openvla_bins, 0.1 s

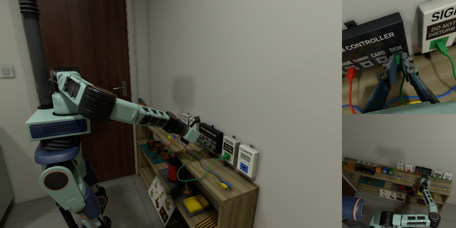R 199 164 953, 76 47 45, 37 26 -89, 14. Base. Camera 501, 0 -96 -28

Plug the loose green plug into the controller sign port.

128 128 128 128 128 128 0 128 128 128
